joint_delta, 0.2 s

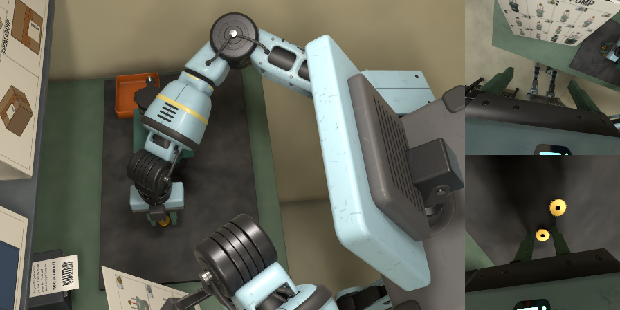R joints -44 136 54 96 -79 65 -35, 538 -287 28, -1 0 -100, -99 16 1, 35. L joints 161 23 -86 78 127 -116 65, 442 121 460, 0 0 -100, 0 -100 0, 110. Torso joints 373. Base. Camera 488 421 1337, -9 -54 -84, -98 22 -4

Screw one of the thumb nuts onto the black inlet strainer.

R500500500499501500500480 B500500500
